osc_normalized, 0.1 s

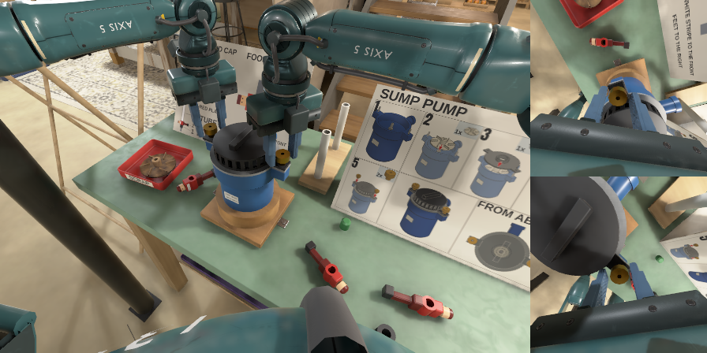R 468 58 211, 0 0 -100, 63 -78 0, 36. L 523 213 213, -1 1 -100, 62 -78 -1, 36. Base. Head 11 46. Camera 108 16 524, 68 14 -72, 20 -98 0

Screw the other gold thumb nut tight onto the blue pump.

[0.000, 0.000, 0.025, 0.000, 0.000, 0.000, 0.34, 0.000, 0.000, 0.024, 0.000, 0.000, 0.000, 0.34, 0.000, 0.000, 0.000, 0.000, 0.000]
